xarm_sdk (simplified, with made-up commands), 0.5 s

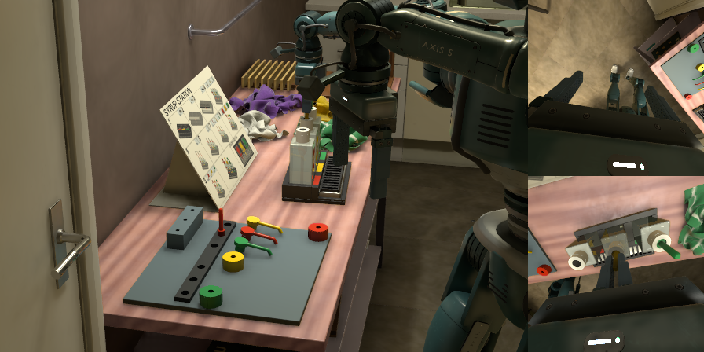R 134 -735 207, 0 0 -100, -49 -87 0, 8. L 436 202 438, 0 0 -100, 0 -100 0, 110. Base. Camera 909 1178 884, -30 -87 -39, -95 33 0
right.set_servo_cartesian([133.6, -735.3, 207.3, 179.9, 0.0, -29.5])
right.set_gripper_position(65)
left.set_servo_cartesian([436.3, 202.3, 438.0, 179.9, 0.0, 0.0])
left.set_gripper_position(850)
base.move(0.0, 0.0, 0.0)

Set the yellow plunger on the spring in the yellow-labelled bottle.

right.set_servo_cartesian([133.6, -735.3, 205.4, 179.9, 0.0, -29.0])
right.set_gripper_position(157)
left.set_servo_cartesian([436.4, 201.9, 438.1, 180.0, 0.0, 0.0])
base.move(0.0, 0.1, 0.0)
